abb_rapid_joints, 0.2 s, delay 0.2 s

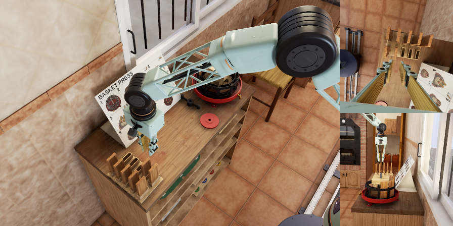R joints -27 48 80 -1 52 -65, 845 406 1057, 0 -1 -100, 100 4 0, 24. Torso joints 216. Camera 375 819 2051, 41 -47 -78, -77 -64 -1
MoveAbsJ [-26.7,47.8,80.0,-0.9,52.3,-65.3], vmax, fine, tool0;
g_MoveTo 23.8;
Set_torso [216.4];

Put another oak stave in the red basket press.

MoveAbsJ [-28.5,49.0,79.2,0.3,51.6,-62.2], vmax, fine, tool0;
